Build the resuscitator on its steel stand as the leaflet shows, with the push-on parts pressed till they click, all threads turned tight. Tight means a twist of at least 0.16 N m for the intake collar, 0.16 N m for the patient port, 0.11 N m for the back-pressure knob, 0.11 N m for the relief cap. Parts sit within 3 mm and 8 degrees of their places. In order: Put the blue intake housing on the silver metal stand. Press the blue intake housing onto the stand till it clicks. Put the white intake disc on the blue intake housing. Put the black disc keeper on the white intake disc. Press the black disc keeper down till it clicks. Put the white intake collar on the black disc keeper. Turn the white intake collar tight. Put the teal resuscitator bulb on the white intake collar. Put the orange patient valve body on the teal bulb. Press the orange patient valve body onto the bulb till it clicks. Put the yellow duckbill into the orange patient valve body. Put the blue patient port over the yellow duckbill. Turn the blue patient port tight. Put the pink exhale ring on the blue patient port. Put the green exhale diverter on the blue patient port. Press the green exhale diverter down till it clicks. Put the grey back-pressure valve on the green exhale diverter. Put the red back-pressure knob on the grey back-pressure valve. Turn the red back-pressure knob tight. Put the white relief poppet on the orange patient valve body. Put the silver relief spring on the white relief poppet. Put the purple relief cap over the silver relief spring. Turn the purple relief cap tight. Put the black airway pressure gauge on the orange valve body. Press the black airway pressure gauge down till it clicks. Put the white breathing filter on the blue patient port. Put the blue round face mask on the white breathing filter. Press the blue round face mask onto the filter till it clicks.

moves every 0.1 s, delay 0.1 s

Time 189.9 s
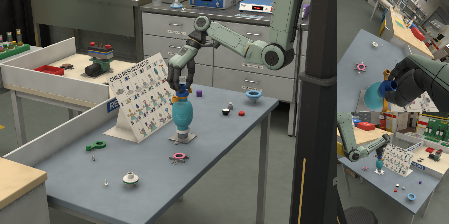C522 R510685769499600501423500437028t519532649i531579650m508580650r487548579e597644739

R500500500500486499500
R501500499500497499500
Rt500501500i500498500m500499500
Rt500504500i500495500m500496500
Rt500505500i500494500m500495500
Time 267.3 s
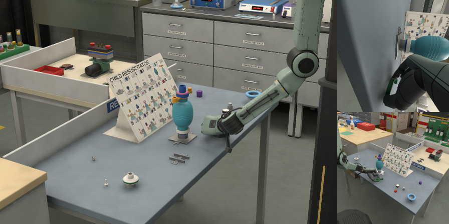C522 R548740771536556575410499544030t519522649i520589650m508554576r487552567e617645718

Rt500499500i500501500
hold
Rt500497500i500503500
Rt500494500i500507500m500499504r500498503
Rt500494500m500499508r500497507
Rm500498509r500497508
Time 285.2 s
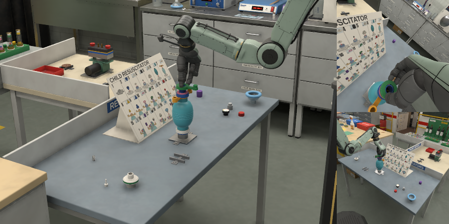C522 R511682771486597482537523590033t517529648i531581650m508581649r487552568e590637722

hold
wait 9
Rt504520495i499490498m500492498
Rt503510497i499498499m500499499r500498504
Rt502496500i500509500m500509501r500496508
Rt502489500i500514500m500514501r500498507
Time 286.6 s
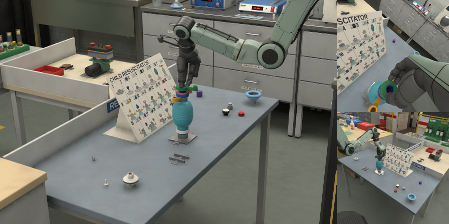C522 R511682771486597482537523590033t518529648i531582650m508581649r487551570e591638722

Rt502487500i500514500m500514501r500499507
Rt501491500i500507500m500508500r500500505
Rt500497500m500502500
Rr500500502
hold
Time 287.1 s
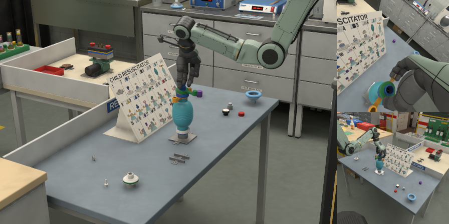C522 R511682771486597482537523590059t520517648i531595650m508595650r487548579e591638722

hold
R499499498502487500500
R498498497504473500500
R499498496506469501500
R499498496506469501500t500502500i500499500m500498500
R499498496506469501500t500505500i500495500m500495500
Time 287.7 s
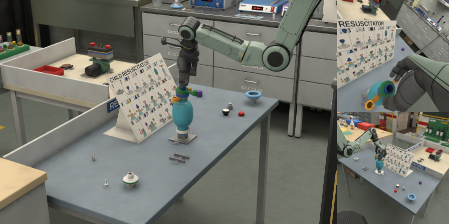C522 R510682770491598483506517598058t520517648i531595650m508595650r487549580e597640720

R498498497505469501500t500509500i500492500m500492500
R499500497505469501500t500511500i500489500m500490500
R500500498506469501500t500510500i500489500m500489500
R500500499506469501500t500509500i500490500m500495500
R500500500505469501500t500502500i500496500m500495500
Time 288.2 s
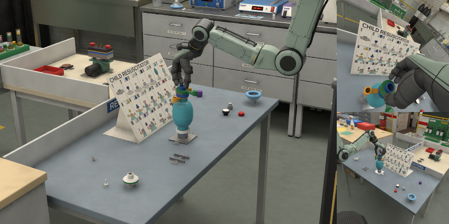C522 R510681768499600491449507586036t520528648i531584650m508584650r487549580e607643717

R500500499505469501500t500502500i500497500m500497500
R501500499505471501500t500499500i500499500m500499500
R501500500503483501500t500508498i499496499m500497498r500500498
R500500500501494500500t500502500i500499500m500499500r500499500
Rt500504500i500498500m500498500r500499500
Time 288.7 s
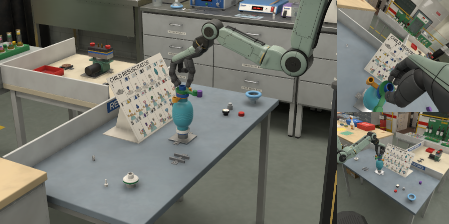C522 R510681768500600500413500550026t520533648i531578650m508579649r487549579e612644717

Rt501509498i499495499m500495499r500500498
R500501500t500499500i500501500m500500501r500501501
R500503500t500497501
R501506500m500503501r500500502
R501506500t500496501
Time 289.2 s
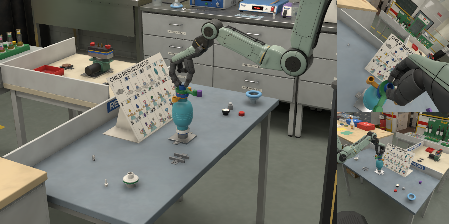C522 R510681768500600500413500549020t520537648i530576649m508577650r487549579e612644717

R500505500t500499500
R500504500
R500504500
hold
hold
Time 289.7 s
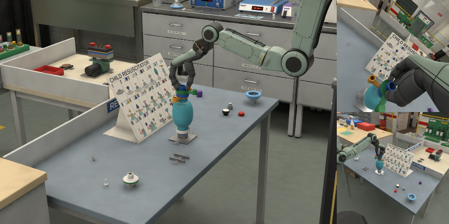C522 R510684768500600500413500549025t520534649i531578650m508578650r487548580e612644717

R500502500500499500500t500501500
R500501500500497500500
R500501500500497500500
R500502500500498500500
Rt499500500
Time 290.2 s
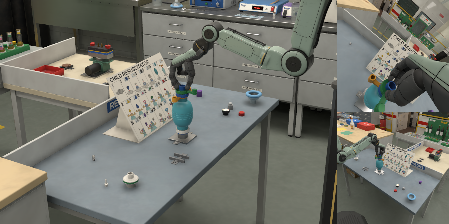C522 R510684768500600500411500546024t520534649i531578650m508578650r487548580e612644717

hold
hold
R500501500500498500500
R500502500500497500500i500501501
Rm500501500
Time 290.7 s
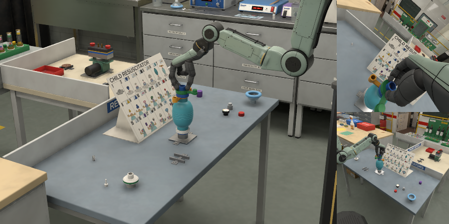C522 R510684768500600500410500544024t520534649i531578650m508578650r487548580e612644717

R500503501
R500506501
R501509500
R501512500m500499500
R501515500
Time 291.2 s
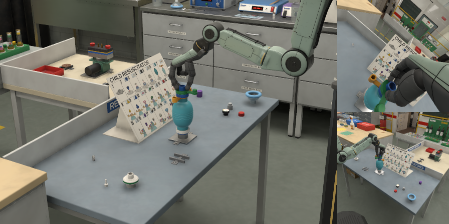C522 R510684768499600500410499543025t519534649i530577650m508579650r487548580e612643717

R501518500
R501521500
R501524500t499502501
R501526500i501504501
R501527501i501504500m500501501
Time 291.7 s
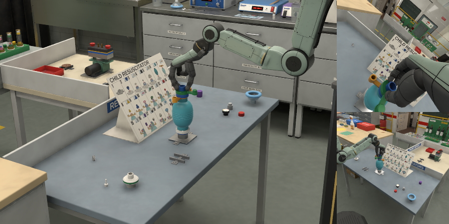C522 R510684768499600500410499543024t519533649i530576650m508578649r487548580e612643718

R501527501
Rt499502500
Rt499503500i501503501
R501526500
R501520500m501502501
R501514500
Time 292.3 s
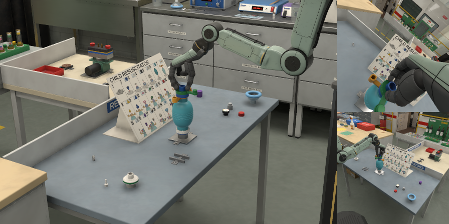C522 R510684768500600499410501543025t519533649i531578650m508577650r487548580e611643718

R501508500t499503500i500502501
R501502500t499501500i500503501m500503501
R501498500i499503501
R500494500t499499499m500503500
R500493500t500498500i500500499m500500499
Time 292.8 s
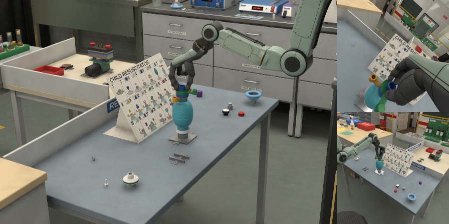C522 R510684768501600499410501543026t519535649i531581651m509580651r487548580e612644717

Ri500498499
Rt501498500
hold
R500499501t500498500i500501500m500501500
R501490501t500496500i500504500m500503500
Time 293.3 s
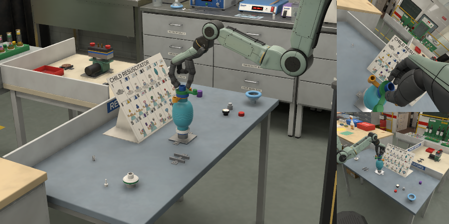C522 R510682768500600500410500543028t520533649i531580650m509580650r487548580e612643717

R503482503
R511486515
R520495528500501500500
R526505536500503500500
R528514538500504500500
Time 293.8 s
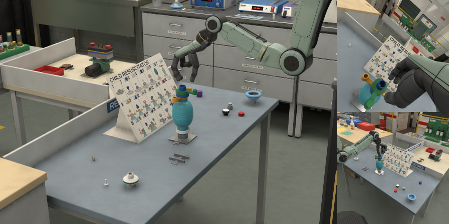C522 R516677777500600500410500544035t519529649i531584650m509583650r487548580e613643719

R528519538500504500500
R528521537500504499500
R528522536501505500500
R527523536501505500500
R528524536501505499500
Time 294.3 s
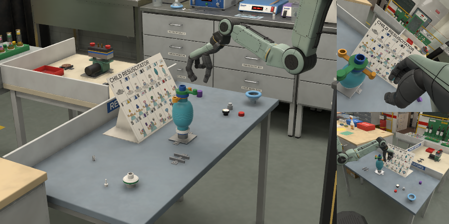C522 R530686796499600499414500551035t519529649i531584650m509583650r487548580e615644721

R527524537501506499500
R526525536501506500500
R526525535501505500500
R527525535501505500500
R526525536501505500500
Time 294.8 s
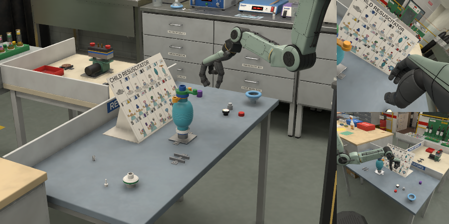C522 R545700815500600499419500559036t519529649i531584650m509583650r487548580e616643727

R526526535500505499500
R525526535501505499500
R525527535501504500500
R524528533501504500500
R522526530501504500500
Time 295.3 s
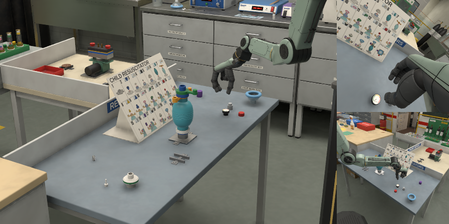C522 R560715835500600499425500566036t519529649i531584650m509583650r487548580e615639740

R519524525
R512522517501501499500
R506518508
R502510502
hold
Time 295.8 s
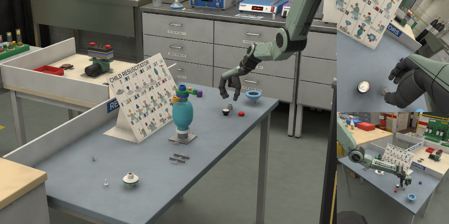C522 R569728847500600500427500569036t519529649i531584650m509583650r487548580e614633755

hold
hold
hold
R499507500
R498514500
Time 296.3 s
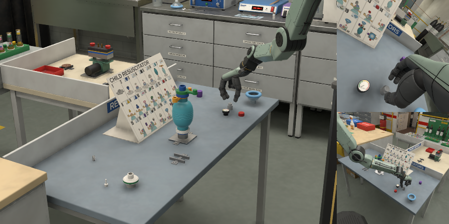C522 R569729847500600500428500569036t519529649i531584650m509583650r487548580e614633755

R499516500
R500516500
R500513501
R500510500
R500507500
